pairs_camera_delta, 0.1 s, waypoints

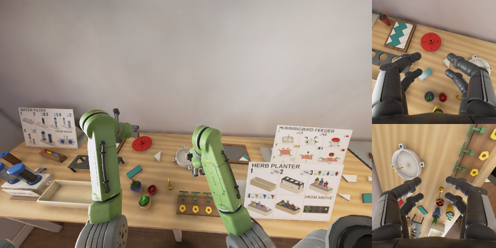R 47 197 598, -8 59 80, 18 80 -57, 45, tips 18 -31 147, 18 30 147, -18 30 147, -18 -30 147. L -284 48 610, -12 18 98, 98 -12 14, 48, tips 18 32 147, 18 -32 147, -18 -32 147, -18 32 147. Base. Camera 765, 0 -76 -65

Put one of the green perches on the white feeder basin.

R: position x=-9 y=+6 z=-7 rotation rx=+2.0 ry=-16.0 rz=-26.6 grip=-1 thumb thumb_x=+0 thumb_y=+0 thumb_z=+0 index index_x=+0 index_y=+0 index_z=+0 middle middle_x=+0 middle_y=+0 middle_z=+0 ring ring_x=+0 ring_y=+0 ring_z=+0 | L: position x=+0 y=+0 z=+0 rotation rx=-0.4 ry=+0.5 rz=+0.1 grip=+1 thumb thumb_x=+0 thumb_y=+0 thumb_z=+0 index index_x=+0 index_y=-1 index_z=+0 middle middle_x=+0 middle_y=-1 middle_z=+0 ring ring_x=+0 ring_y=+1 ring_z=+0 | base forward=+1 left=+0 turn_left=+0.0
